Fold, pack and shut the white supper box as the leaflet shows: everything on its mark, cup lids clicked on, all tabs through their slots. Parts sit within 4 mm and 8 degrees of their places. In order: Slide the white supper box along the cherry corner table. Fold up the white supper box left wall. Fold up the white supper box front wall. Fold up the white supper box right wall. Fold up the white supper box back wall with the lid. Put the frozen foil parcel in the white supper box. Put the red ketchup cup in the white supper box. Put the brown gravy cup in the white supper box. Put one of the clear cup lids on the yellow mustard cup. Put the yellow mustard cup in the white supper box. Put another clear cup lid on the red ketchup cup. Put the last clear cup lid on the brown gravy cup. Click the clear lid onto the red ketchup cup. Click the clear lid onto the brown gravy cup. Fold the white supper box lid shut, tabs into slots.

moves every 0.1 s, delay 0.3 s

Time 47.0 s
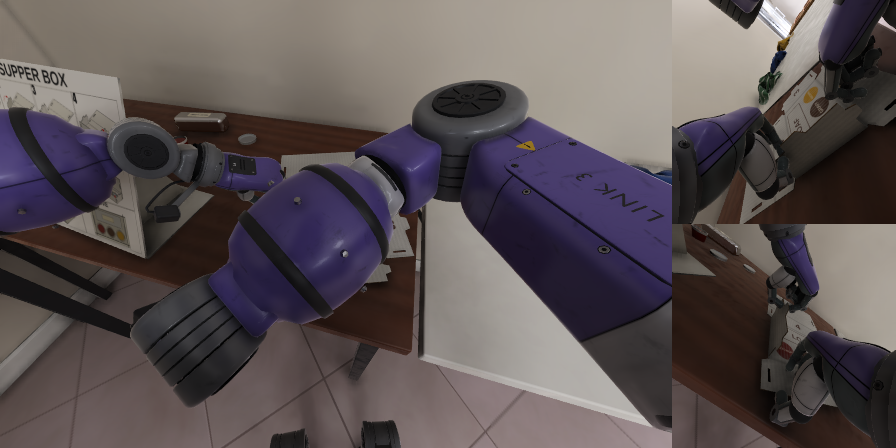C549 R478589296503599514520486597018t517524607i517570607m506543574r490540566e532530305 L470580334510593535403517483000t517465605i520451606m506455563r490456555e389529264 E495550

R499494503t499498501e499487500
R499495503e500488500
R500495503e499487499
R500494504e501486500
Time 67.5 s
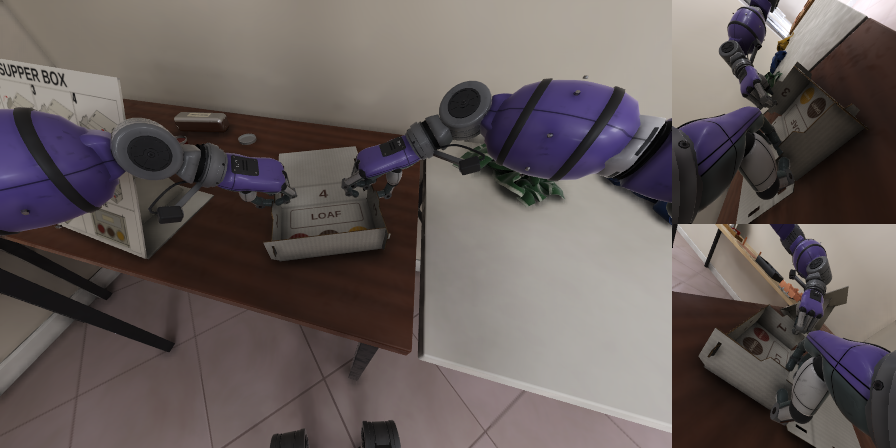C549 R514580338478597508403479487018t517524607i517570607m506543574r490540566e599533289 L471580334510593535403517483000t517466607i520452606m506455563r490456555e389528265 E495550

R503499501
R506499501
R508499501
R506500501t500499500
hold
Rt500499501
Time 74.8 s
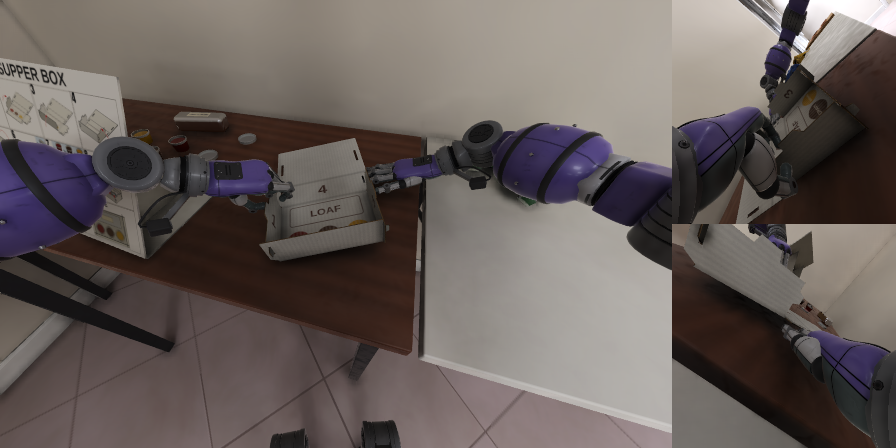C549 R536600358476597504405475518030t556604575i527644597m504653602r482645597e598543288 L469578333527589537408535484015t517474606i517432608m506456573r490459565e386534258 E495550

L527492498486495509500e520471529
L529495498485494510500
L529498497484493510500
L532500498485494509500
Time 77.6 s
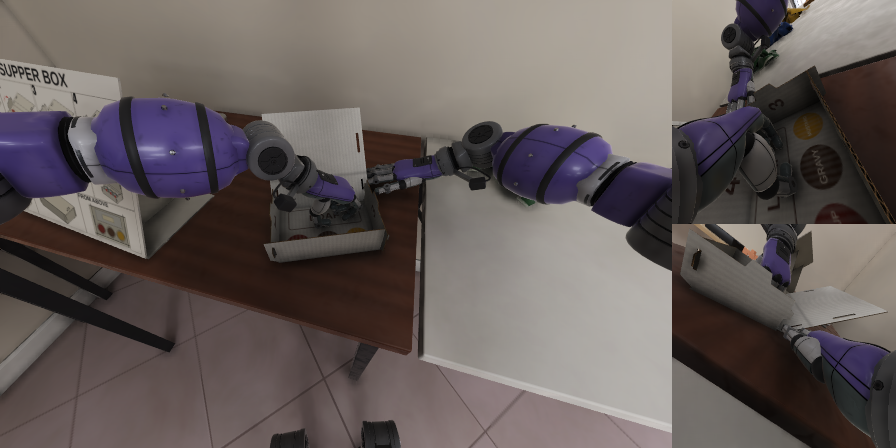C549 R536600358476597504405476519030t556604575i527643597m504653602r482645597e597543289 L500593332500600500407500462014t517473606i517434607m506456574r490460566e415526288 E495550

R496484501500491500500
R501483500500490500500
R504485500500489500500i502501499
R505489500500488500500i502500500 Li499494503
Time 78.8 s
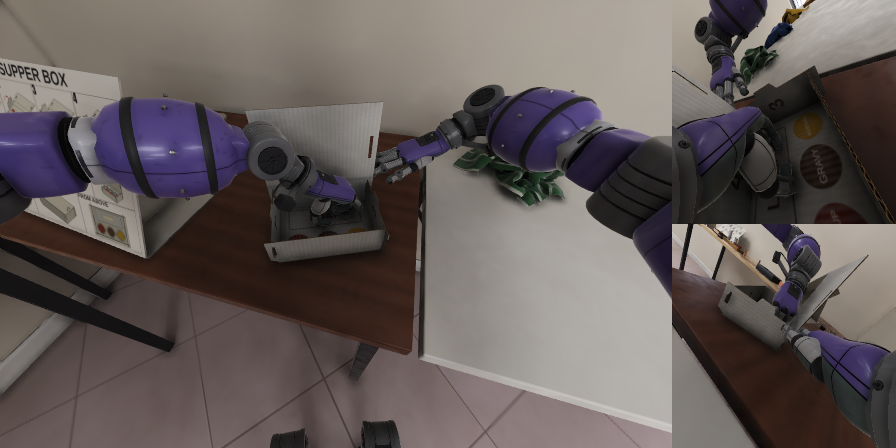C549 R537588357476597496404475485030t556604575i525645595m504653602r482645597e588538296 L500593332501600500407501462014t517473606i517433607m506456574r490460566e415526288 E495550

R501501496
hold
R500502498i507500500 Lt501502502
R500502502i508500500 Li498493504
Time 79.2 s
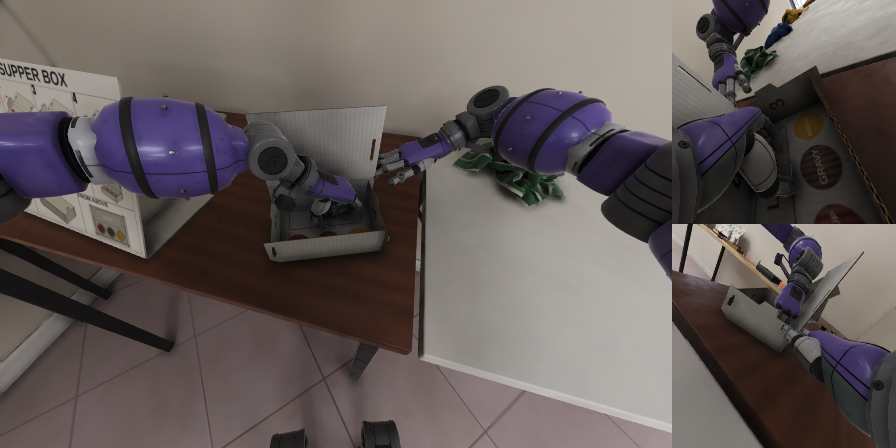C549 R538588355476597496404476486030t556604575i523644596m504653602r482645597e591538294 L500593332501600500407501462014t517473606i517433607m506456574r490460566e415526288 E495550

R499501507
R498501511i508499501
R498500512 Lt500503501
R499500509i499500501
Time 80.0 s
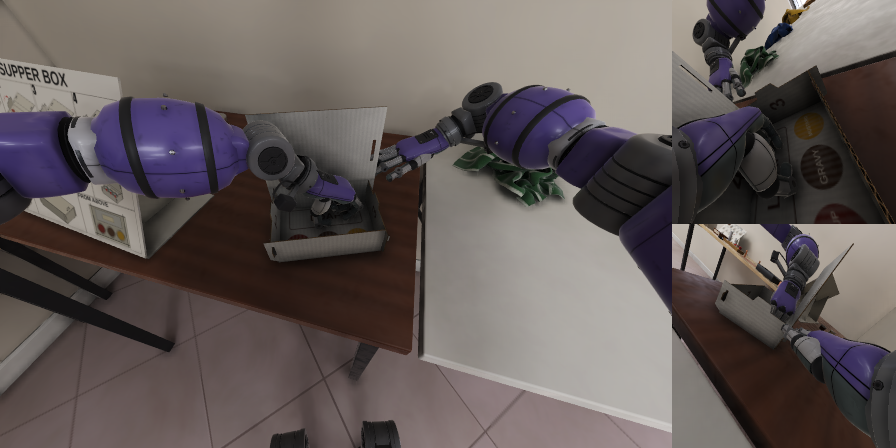C549 R537588359476597496404475485030t556604575i530643597m504653602r482645597e584539298 L500593332501600500407501462015t518474606i517432608m506456574r490460566e415526288 E495550

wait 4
R500501501
Lt499502501
hold
R500501501
hold
hold
R501501498
R503501493500501500500
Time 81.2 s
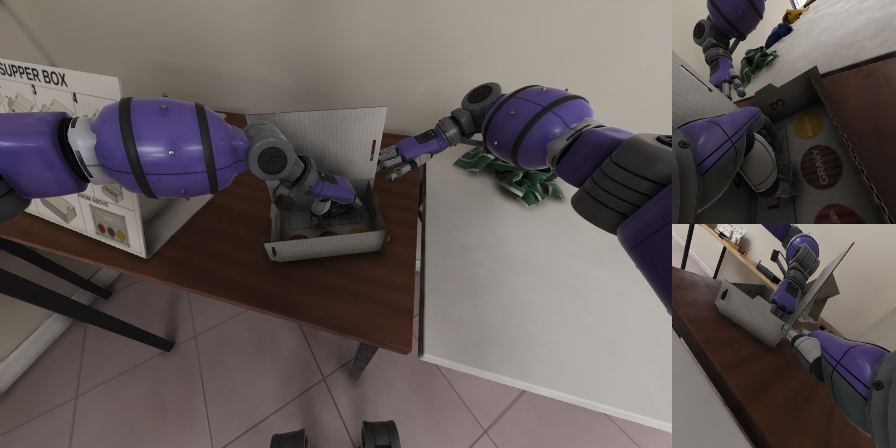C549 R537589359476597496404475484030t556604575i527643597m504653602r482645597e584539298 L500593332501600500407501462015t517474606i517432608m506456574r490460566e415526288 E495550

R504501490
R503501491
R501501492 Li498494504
R501501492
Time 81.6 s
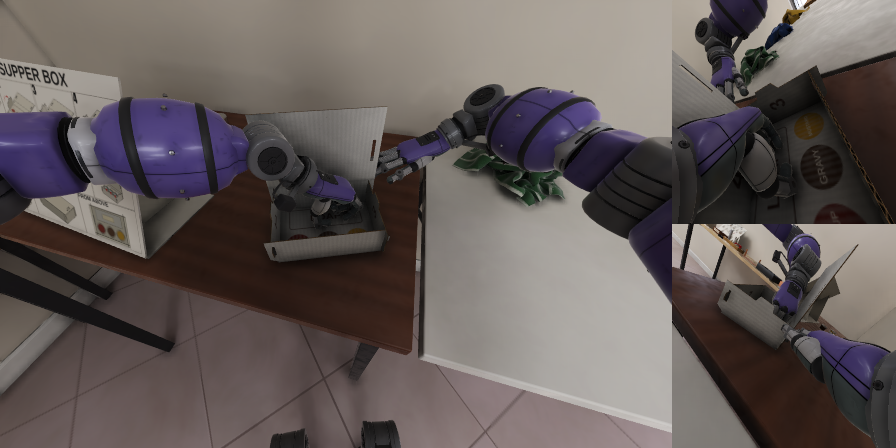C549 R538589357476597497404476485030t556604575i527643597m504653602r482645597e589539296 L500593332501600500407501462015t517474606i517432608m506456574r490460566e415526288 E495550

R501501493
R500501495500499500500i504500500 Lt499501501
hold
Ri507501499
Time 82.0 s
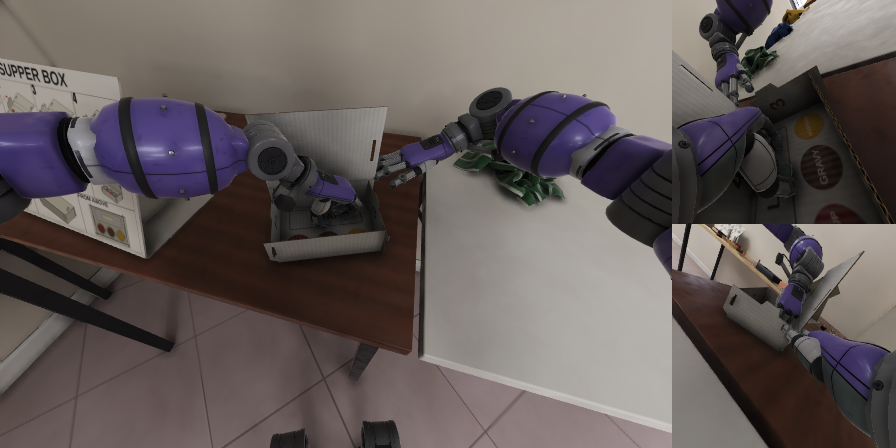C549 R539589354476597497404475487030t556604575i520643597m504653602r482645597e593539293 L500593332501600500407501462015t517474606i517432608m506456574r490460566e415526288 E495550

R499501502i509501499
R498500508i510501499
R497500512i509501499
R498500513i509501499
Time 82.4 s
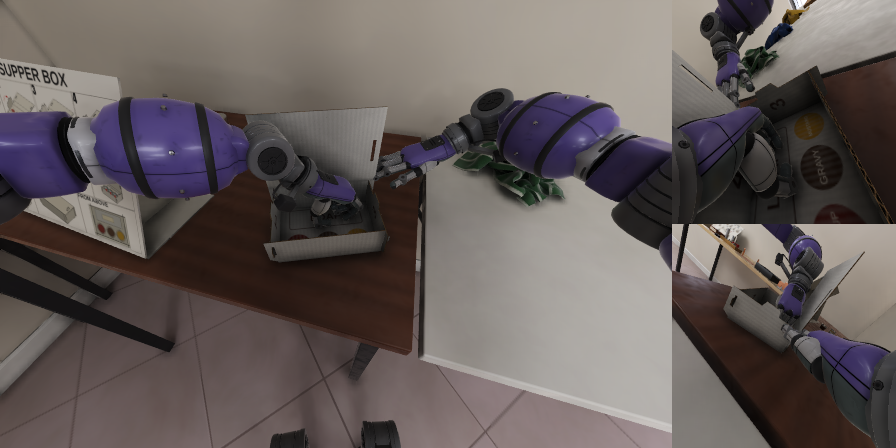C549 R539589354476597496404475487030t556604575i521643597m504653602r482645597e592539293 L500593332501600500407501462015t517474607i517432608m506456574r490460566e415526288 E495550

R499500509i502500500
Ri497499501
hold
Ri497500500
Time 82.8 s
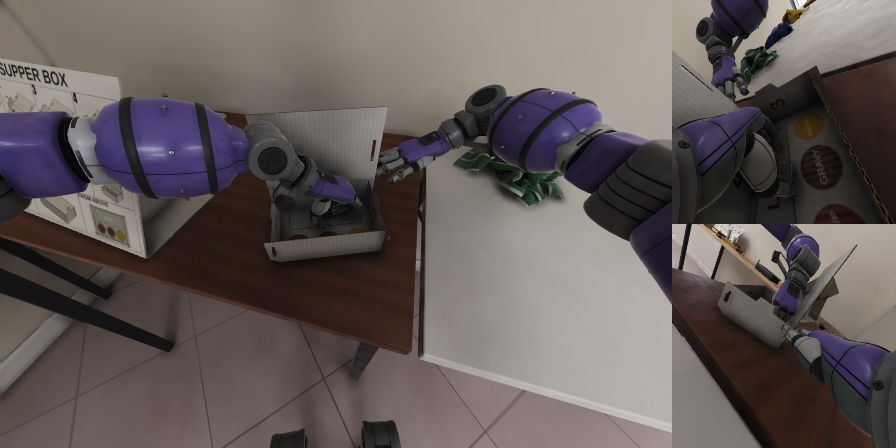C549 R538589358476597496404475486030t556604575i532644596m504653602r482645597e586539297 L500593332501600500407501462015t517474607i517432608m506456574r490460566e415526288 E495550

hold
Ri499500500 Lt499500500
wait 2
R502500502 L498505500
R511496504e499493501 L498494500e500492500
R520490505500502500500 L498480500t501500500
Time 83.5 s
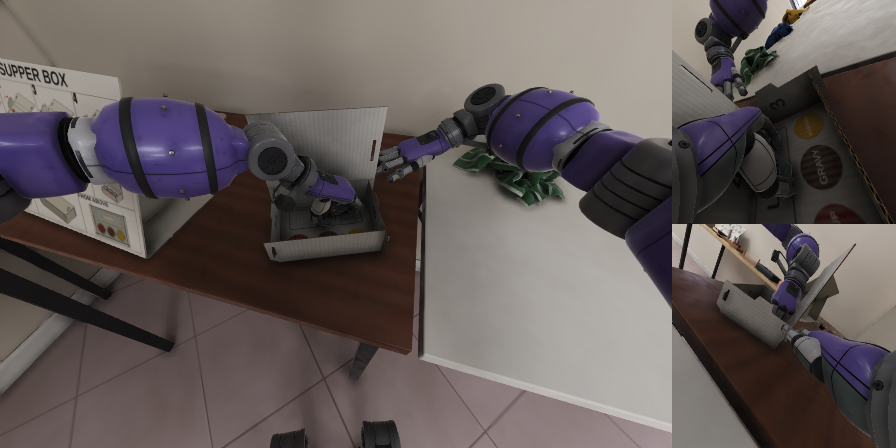C549 R538589358476597497404476485030t556604575i527643597m504653602r482645597e586539297 L500593332501600500407501462015t517474606i517432608m506456574r490460566e415526288 E495550

R522480501499508500500 L496462496501498498500i500499501
R517472495499513501500 L491451489502495495500i501504497
R511469491499516501500 L484449484504493493500i501505496e470476477
R507469490499518501500 L479452480504492491500i501504497
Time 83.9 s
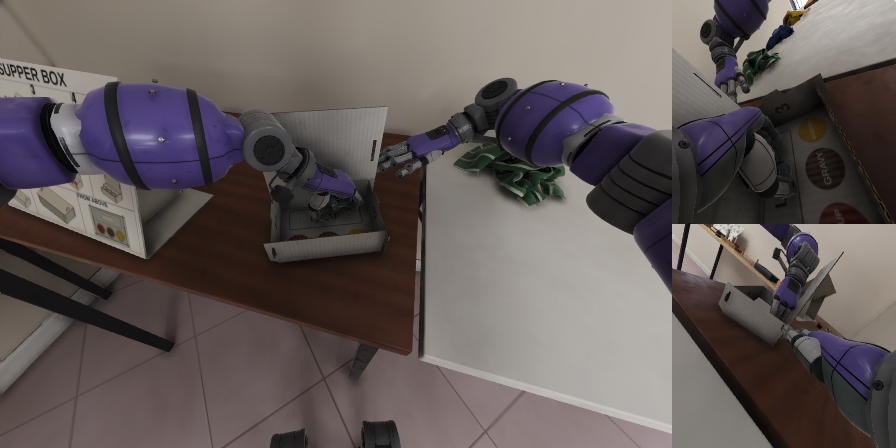C550 R544584359476597497404475491030t556604575i527643597m504653602r482645597e589536295 L499585331502600500408502461018t517474606i516427612m506456574r490460566e412521286 E495550

R505470490499519502500 L472458477504491491500
R504473490499518502500 L467464476504490493500
R503477490498518502500e522487475 L464466476504489494500e463494452
R501481490498518502500 L464469476503489494500e469495451
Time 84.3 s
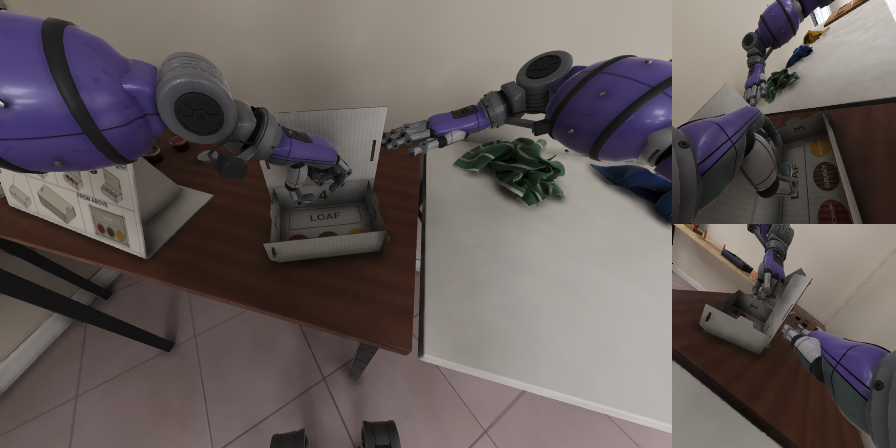C549 R548570356474597503405474517030t556604575i527643597m504653602r482645597e605531284 L490564323513599508414515451015t517474606i517432608m506456574r490460566e397513273 E495550

R500485491499518502500 L469475480502491495500
R499488491499518502500 L478483486502494497500
R498491491499518502500 L489492494501497499500
R497493491498518501500 L497498498
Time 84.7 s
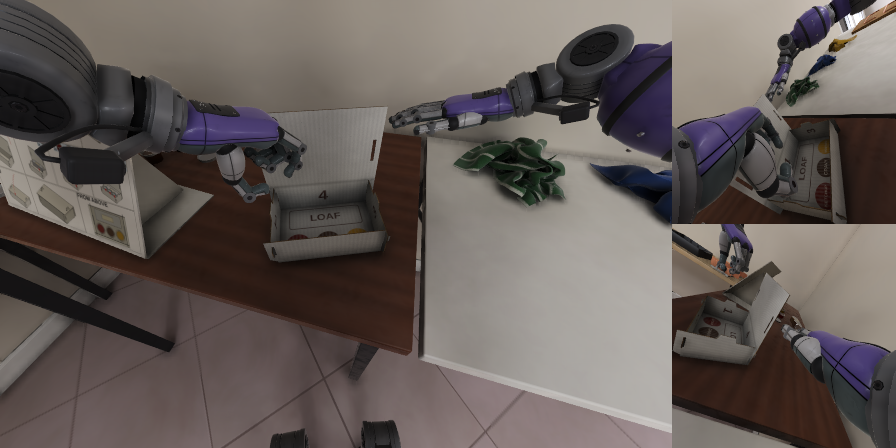C549 R549561352473596508414473543030t556604575i527643597m504653602r482645597e614526274 L476550313520596517425526439015t517474606i517432608m506456574r490460566e384512252 E495550

R496495491498518501500
R495496491499518502500
R496496491499518502500
R496496491498518501500
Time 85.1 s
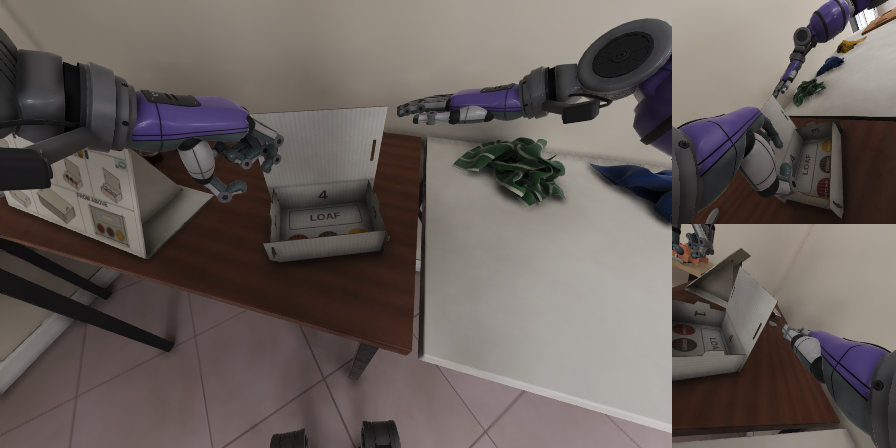C549 R548558348475596513430473566030t556604575i527643597m504653602r482645597e618524265 L473548311521596518427528438015t517474606i517432608m506456574r490460566e382512248 E495550

R495496491498518501500
R495497491498518501500
R496496492499518501500
R496496492499518502500
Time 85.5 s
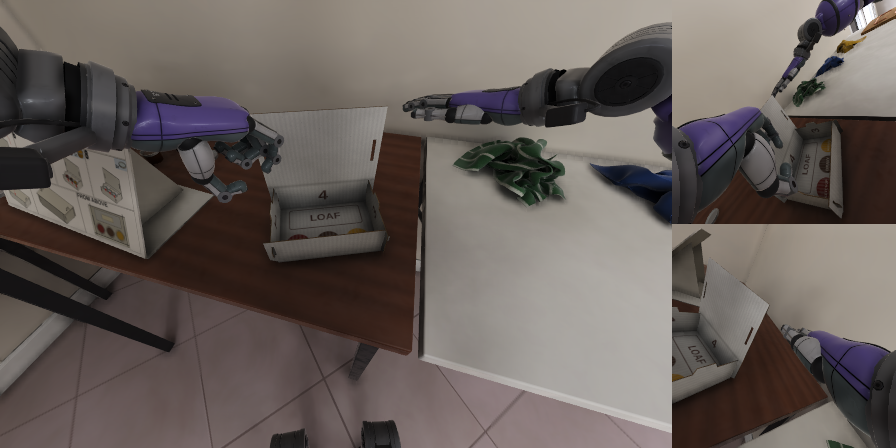C549 R546556344477596518451473583030t556604575i527643597m504653602r482645597e620523261 L473548311521596518427527438015t517474606i517432608m506456574r490460566e382512248 E495550

R495496492499517502500e498495504
R496497493499515501500e496494506
R498498496499509500500
R499500499
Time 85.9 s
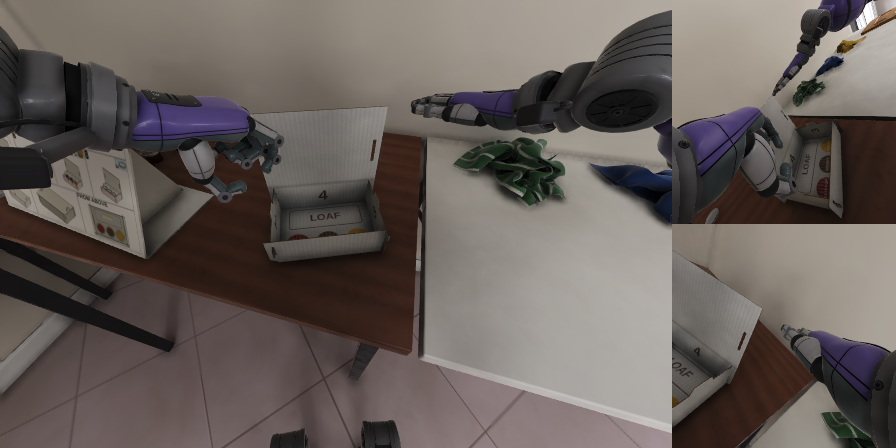C549 R544555341480595522475473593030t556604575i527643597m504653602r482645597e620522262 L473548311521596518427527438015t517474606i517432608m506456574r490460566e382513248 E495550

hold
hold
hold
hold
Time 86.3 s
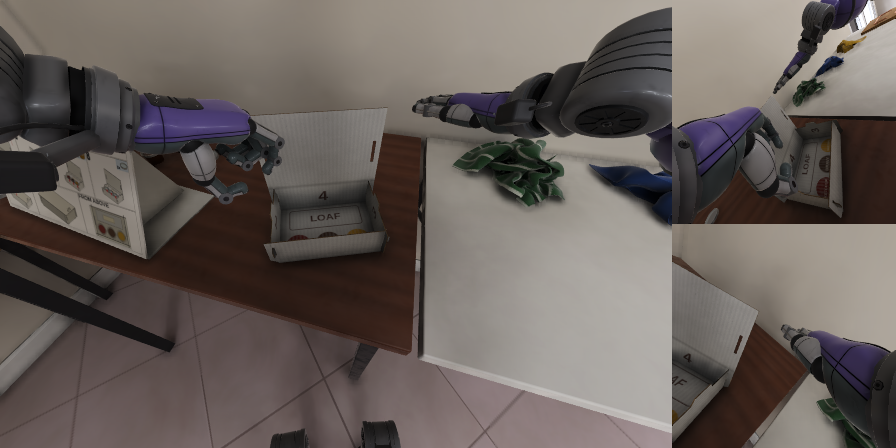C549 R544555340482596523483474595030t556604575i527643597m504653602r482645597e619521263 L473548311521596518427527438015t517474606i517432608m506456574r490460566e382513248 E495550

hold
R500500499
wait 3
Rt503498501i500499502
Rt519481511i498491510m500494506r501498503
Rt521453529i496480518m500479516r502489511
Rt500425544i495472521m500470519r503483515
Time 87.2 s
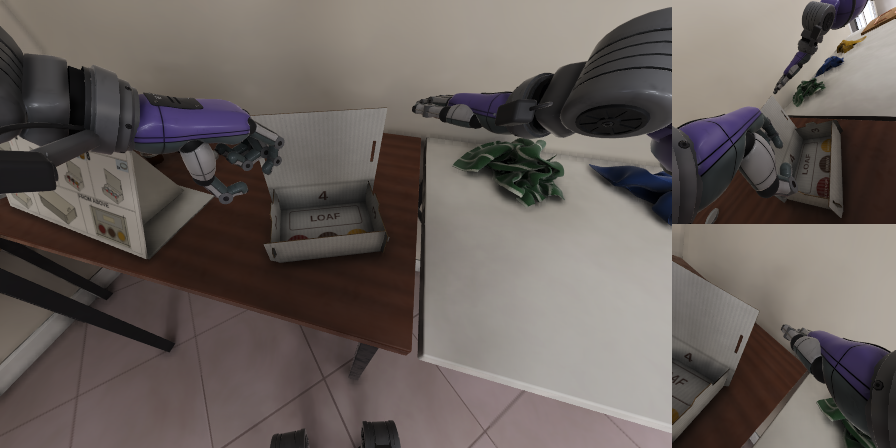C549 R544555339482596523483474595030t556604575i527643597m504653602r482645597e620521263 L473548311521596518427527438015t517474606i517432608m506456574r490460566e382513248 E495550

Rt456411539i496474516m500462516r504471519
Rt445429521i498482509r503474514
Rt459460504i499490504m500485503r502481508
Rt483481497i500496502
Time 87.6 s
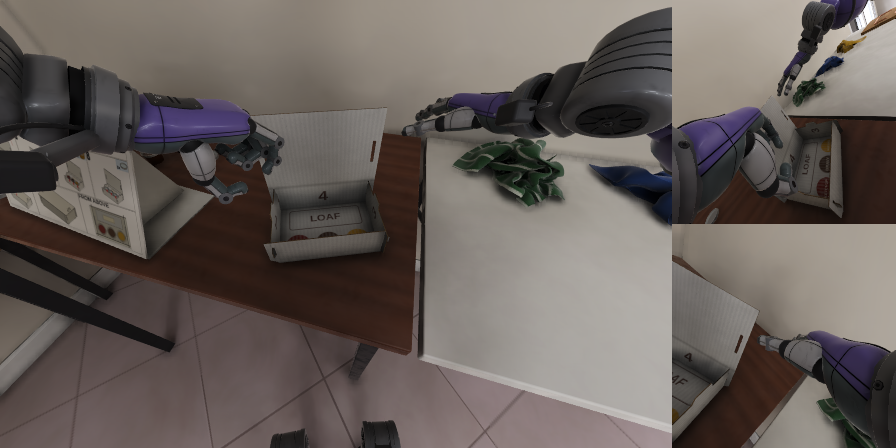C549 R544555339482596523483474595063t571546612i522620618m504628620r485631610e620521263 L473548311521596518427527438015t517474606i517432608m506456574r490460566e382513248 E495550

Rt490493498
Rr500499500
R500498500 L500498500e500503501
R500493500e500501500 L500493500e500506503
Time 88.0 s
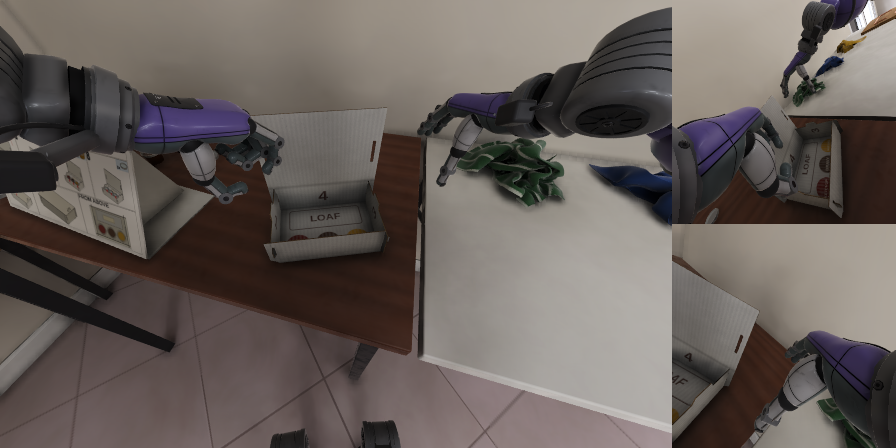C549 R544555339482596523483474595096t521490624i521606624m504607625r487608621e620521263 L473548311521596518427527438015t517474606i517432608m506456574r490460566e382513248 E495550

R500486500e500499500 L499487500e499506503
R500480500e499495500 L500481500e500500503
R500476500501500500500e498492501 L500476500e501495504
R500474500e498490501 L500474500e502493503
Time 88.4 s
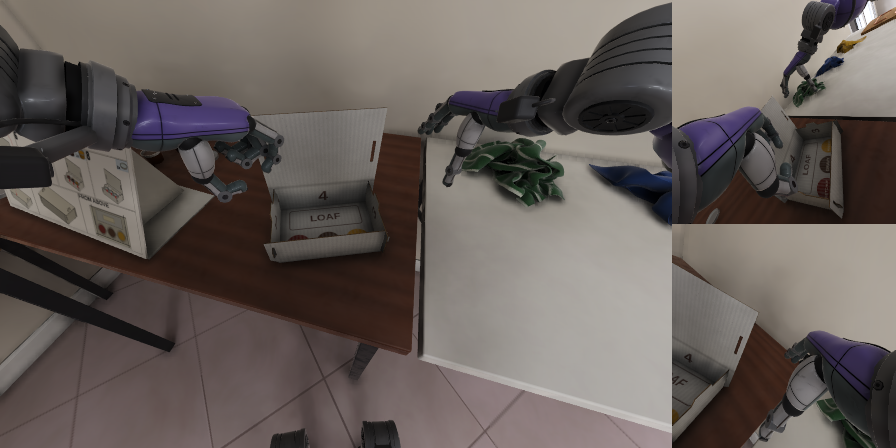C549 R544553340482596523483474595096t515488623i521606624m504606625r487607621e619522263 L473547311521596518427527438015t517474606i517432608m506456574r490460566e381516249 E495550

R500478500e498488501 L500478500e501491502
R500481500e498488501 L500481500501500500500e502491501
R500482500e499488500 L500482500e501491500
R500481500e498488500 L500481500e502489501
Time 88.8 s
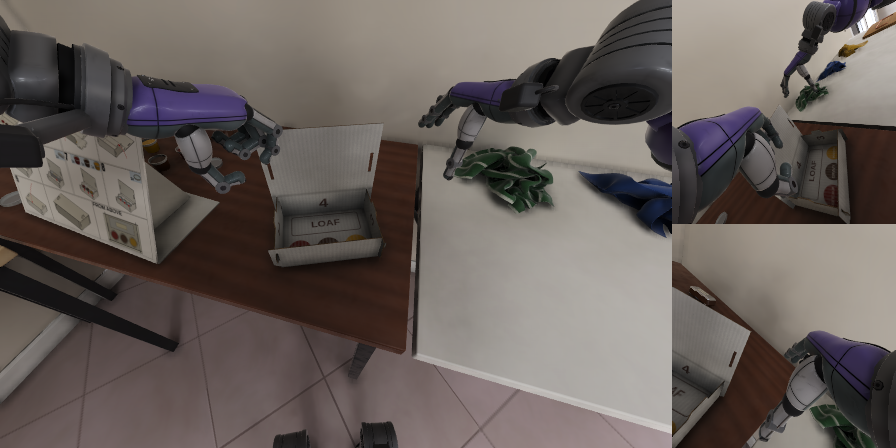C549 R543551341482595524483473595096t515488623i521606624m504606625r487607621e619526265 L473545313521596518427528438015t517474606i517432608m506456574r490460566e382521252 E495550

R500479500e498486500 L500480500e502487501
R500478500e498484500 L500478500e502486501
R500479500e498486500 L500479500e503487501
R500479500e498486500 L500479500e503487501
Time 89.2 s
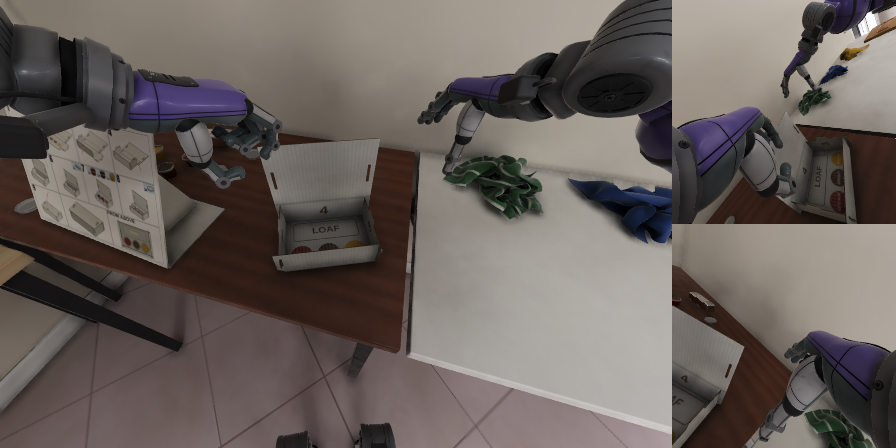C549 R543551343482595524483473595096t515488623i521606624m504606625r487607621e618529267 L472545315521596519427528438015t517474606i517432608m506456574r490460566e383524254 E495550

R500479500e498486500 L500480500e503487501
R500482500e497489500 L500482500e503490501
R500484500e497490500 L500483500e504491501
R500487501e497492499 L500486501e504493500
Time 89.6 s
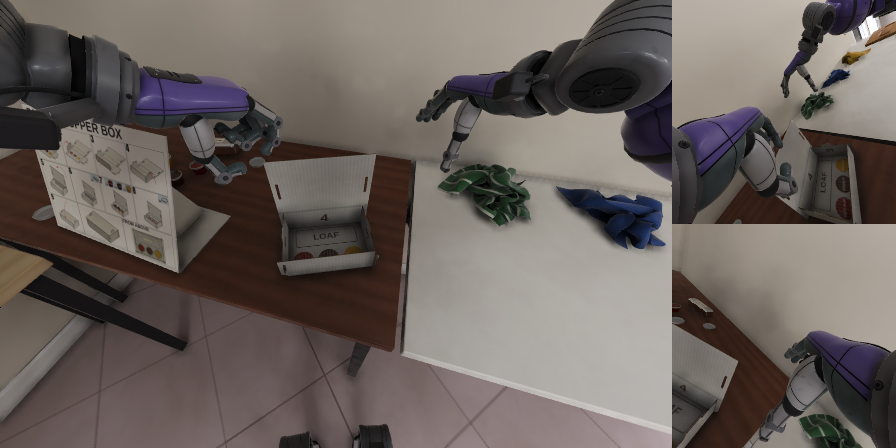C549 R543551346482595524483473595096t515488623i521606624m504606625r487607621e616532270 L472545317521596519427528438015t517474606i517432608m506456574r490460566e383528257 E495550

R500493501499500500500e496495499 L500493501499500500500e504497499
R500500500e497501499 Le503503500
hold
hold
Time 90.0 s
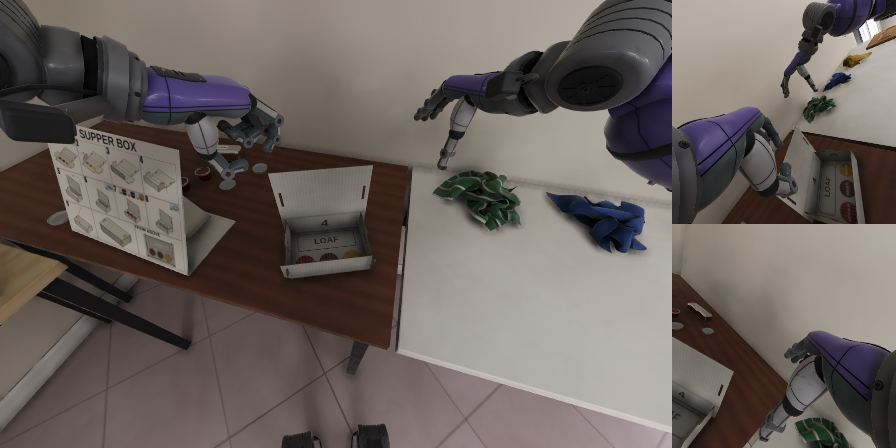C549 R543553349482595524482473595096t515488623i521606624m504606625r487607621e615537273 L472547320521596519427528438015t517474606i517432608m506456574r490460566e385534260 E495550

L500498500
hold
hold
B501502500
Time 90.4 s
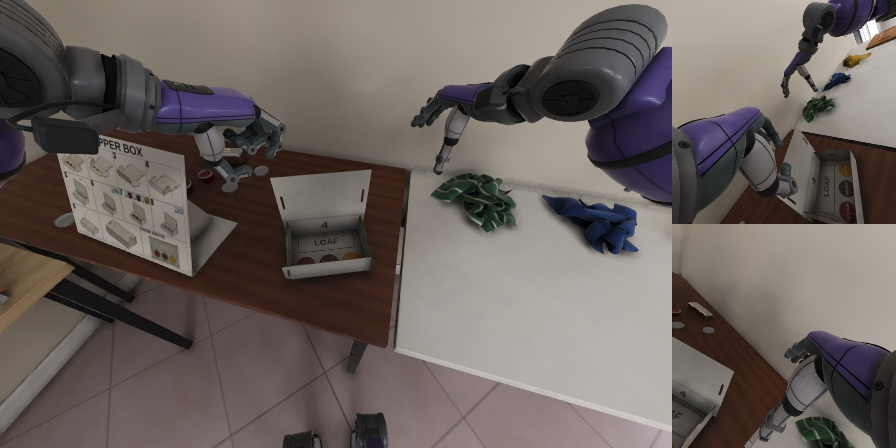C549 R543555349482596523483474595096t515488623i521606624m504606625r487607621e614540273 L472549321521596518427527437015t517474606i517432608m506456574r490460566e385537261 E495550

B503505501
B505508502
R498500501 B507511503
B509514503
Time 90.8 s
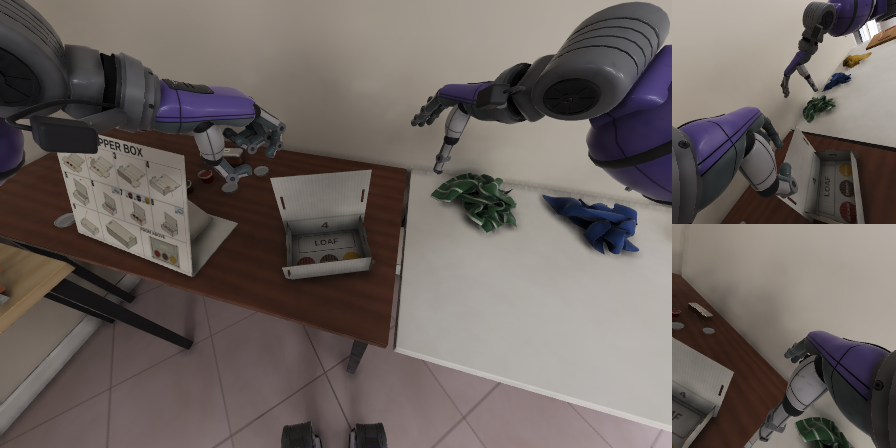C549 R543555349481596523483474595096t515488623i521606624m504606625r487607621e614540273 L472549321521596518427527438015t517474606i517432608m506456574r490460566e385537261 E495550

L500500500 B510517504
B512520504
B514522505
B516525505
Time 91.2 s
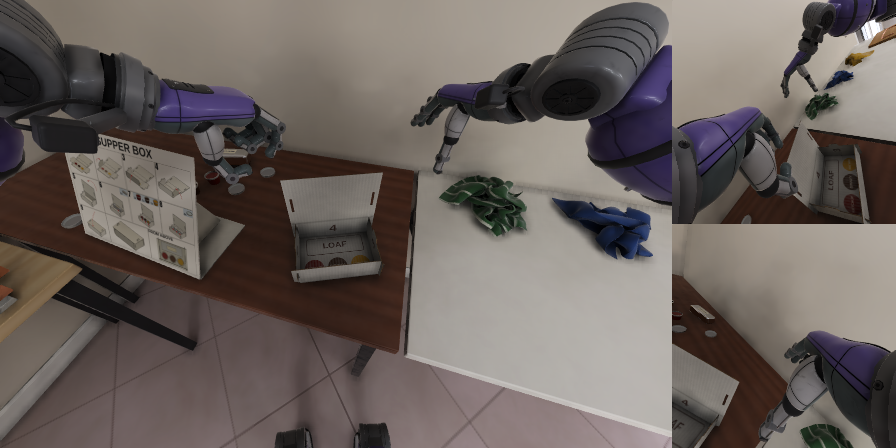C549 R543555349482596523483474595096t515488623i521606624m504606625r487607621e614540273 L472549321521596518427527437015t517474606i517432608m506456574r490460566e385537261 E495550

B516527506
B517529506
B519531507
B520533507
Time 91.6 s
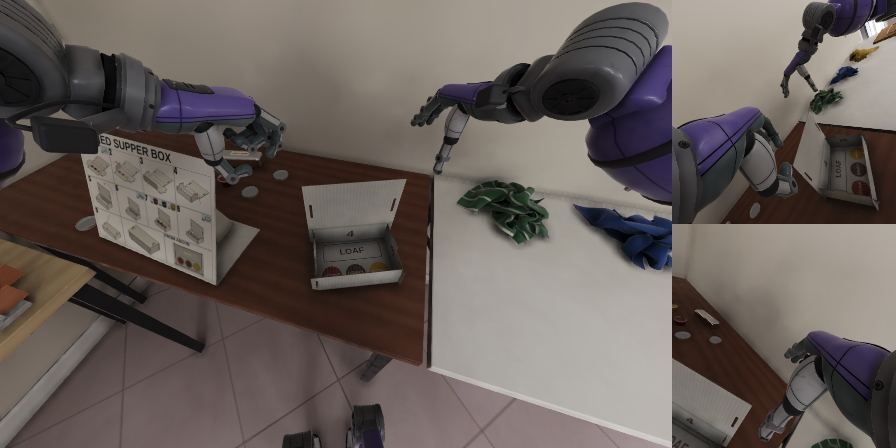C549 R543555349482596523483474595096t515488623i521606624m504606625r487607621e614540273 L472549321521596518427527437015t517474606i517432608m506456574r490460566e385537261 E495550

R500500501 B521535508
B522536508
B523537509
B523538508
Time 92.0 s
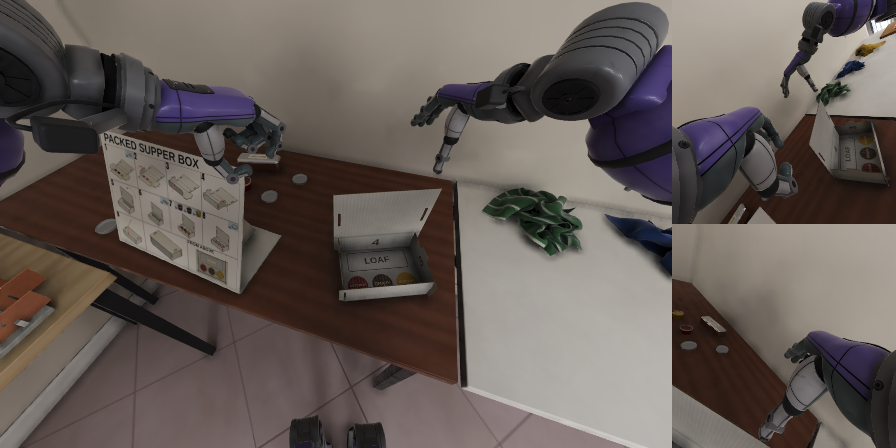C549 R543555349482596523483474595096t515488623i521606624m504606625r487607621e614540273 L472549321521596518427527437015t517474606i517432608m506456574r490460566e385537261 E495550

B524539508
B524539509
B523539509
B524539509
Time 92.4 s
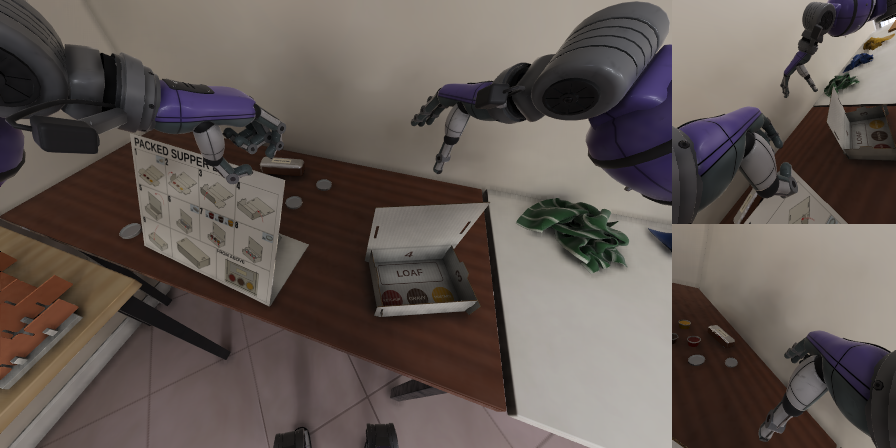C549 R543555349482596523483474595096t515488623i521606624m504606625r487607621e614540273 L472549321521596518427527437015t517474606i517432608m506456574r490460566e385537261 E495550

B524539508
B524539509
B522537508
B522537508
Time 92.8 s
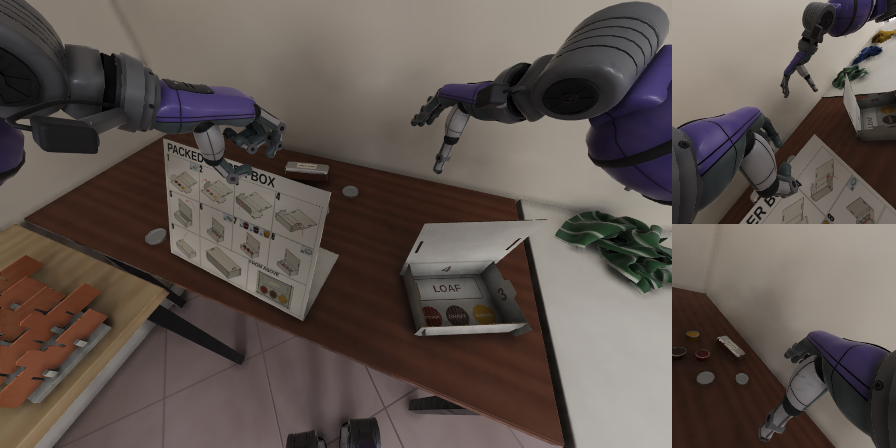C549 R543555349482596523483474595096t515488623i521606624m504606625r487607621e614540273 L472549321521596518427527438015t517474606i517432608m506456574r490460566e385537261 E495550

B522536508
B521534508
B520532507
B519531507
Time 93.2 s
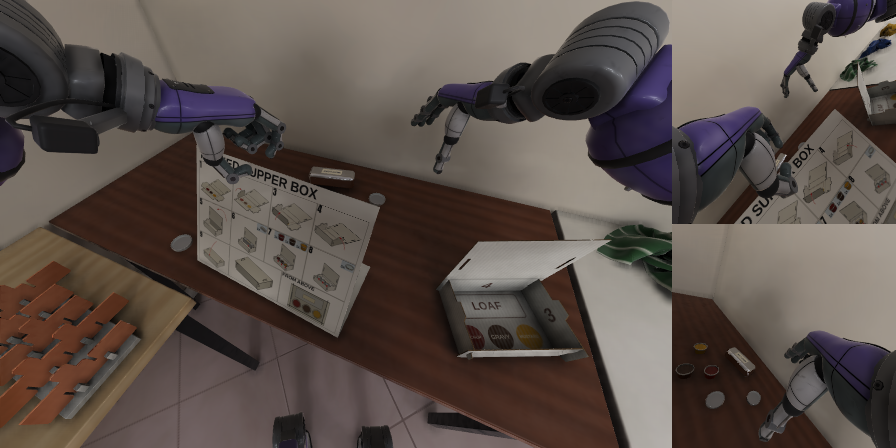C549 R543555349482596523483474595096t515488623i521606624m504606625r487607621e614540273 L472549321521596518427527438015t517474606i517432608m506456574r490460566e385537261 E495550

B517529506
B516527506
B515524505
B514522505
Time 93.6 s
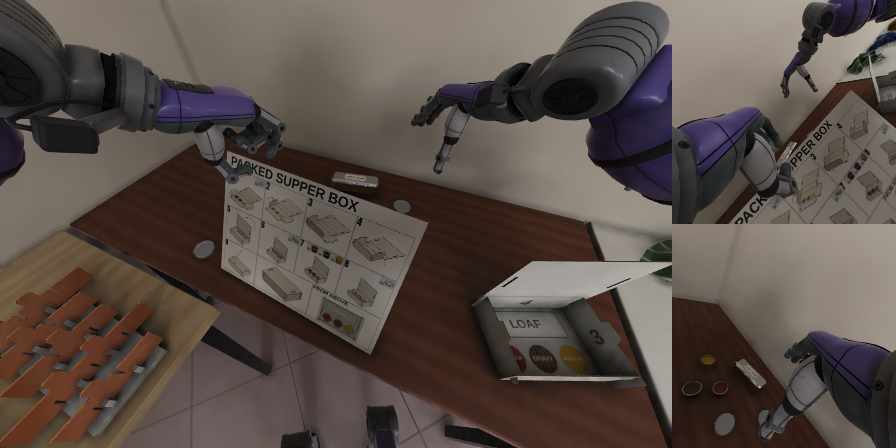C549 R543555349482596523483474595096t515488623i521606624m504606625r487607621e614540273 L472549321521596518427527438015t517474606i517432608m506456574r490460566e385537261 E495550

B511519504
B510516504
B508513503
B507511503
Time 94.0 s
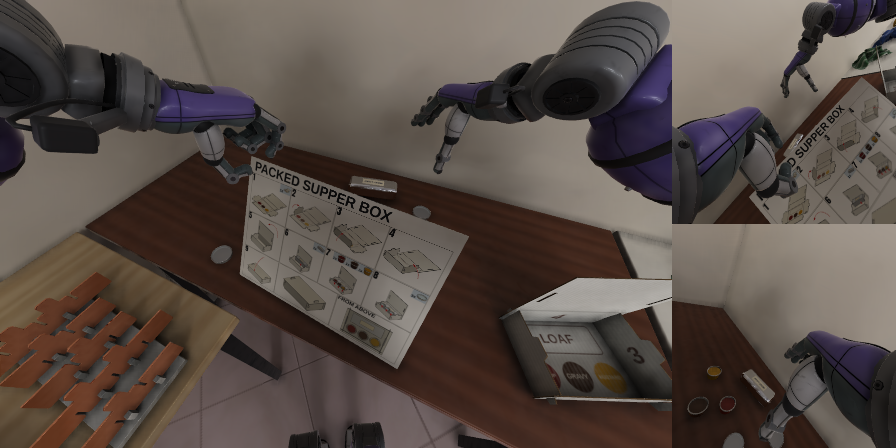C550 R543555349482596523483474595096t515488623i521606624m504606625r487607621e614540273 L472549321521596518427527438015t517474606i517432608m506456574r490460566e385537261 E495550

B505508502
B503504501
hold
hold
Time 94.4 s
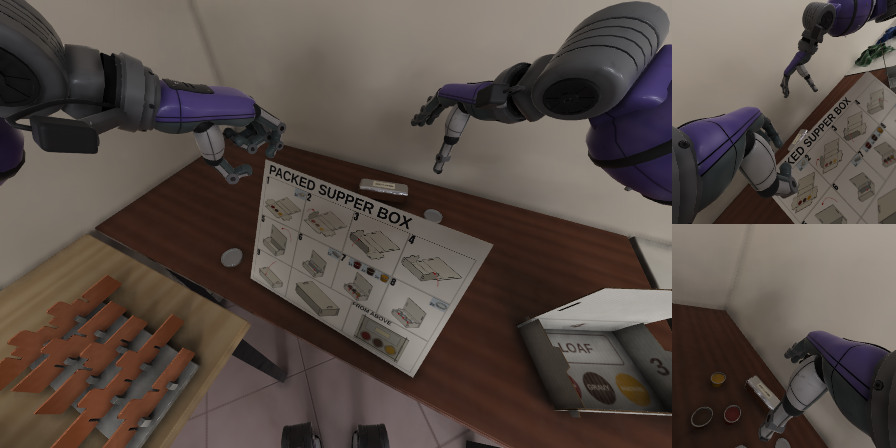C550 R543555349482596523483474595096t515488623i521606624m504606625r487607621e615540273 L472549321521596518427528438015t517474606i517432608m506456574r490460566e385537261 E495550

hold
hold
hold
Re501494499
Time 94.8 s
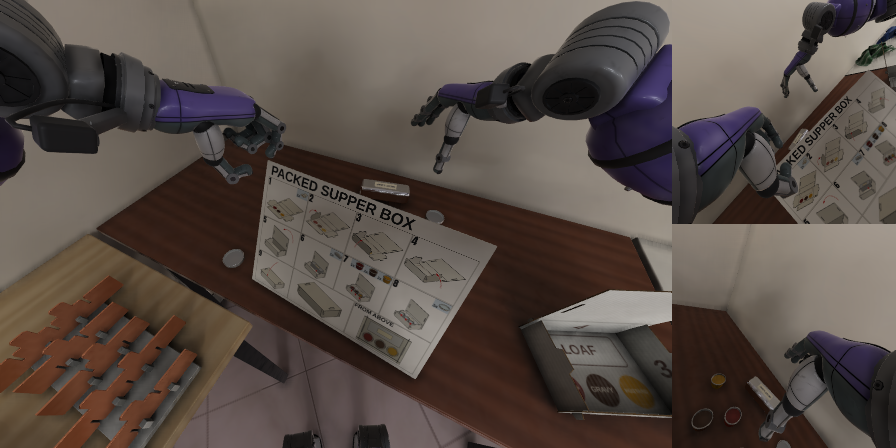C549 R543555349482596523483474595096t515488623i521606624m504606625r487607621e614540273 L472549321521596518427527438015t517474606i517432608m506456574r490460566e385537261 E495550

Re503486498
Re504482497
Re504482497
Re503482497
